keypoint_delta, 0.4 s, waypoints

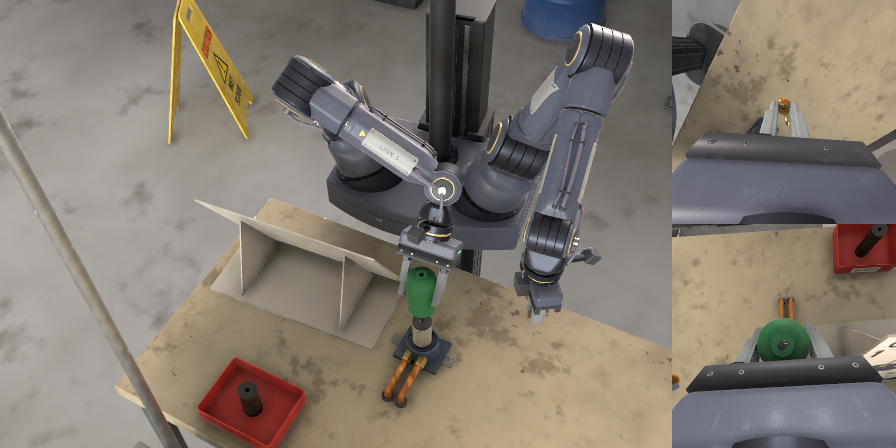R 56 1207 880, -24 85 -47, -89 0 46, 58. L 271 1232 843, 0 100 0, 8 0 -100, 15. Base. Camera 2247, -6 75 66, 100 9 0

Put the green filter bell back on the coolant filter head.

R500575500492500504509500495 L500500500498500515501500485 B500500500
